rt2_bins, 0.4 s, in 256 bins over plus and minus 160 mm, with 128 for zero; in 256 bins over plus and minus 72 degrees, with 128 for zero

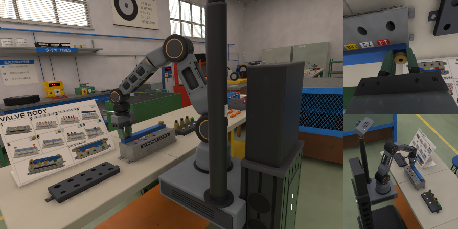R 445 149 962, 1 0 -100, -6 100 0, 29. Base. Camera -322 617 1262, 67 -70 -24, -73 -68 -7

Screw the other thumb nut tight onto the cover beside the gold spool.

0 128 128 128 129 128 46 255 128 128 128
